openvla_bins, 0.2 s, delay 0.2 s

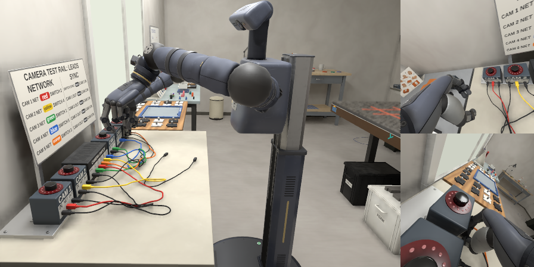R -390 -2 1577, -8 93 36, 5 -36 93, 6, tips 13 37 124, 22 58 125, 9 58 124, -11 42 57, -22 41 52. L -227 -20 832, -6 93 36, 81 -16 56, 33, tips 15 -22 124, 23 -71 125, 6 -71 125, -10 -40 66, -22 -39 59. Base. Camera 544, 1 -95 -31

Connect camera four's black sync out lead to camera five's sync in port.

125 128 127 128 128 129 0 129 128 127 128 128 128 128 128 128 128 128 128 128 128 128 128 128 128 128 128 128 89 128 128 128 128 128 128 128 128 128 128 128 128 128 128 128 128 128 128
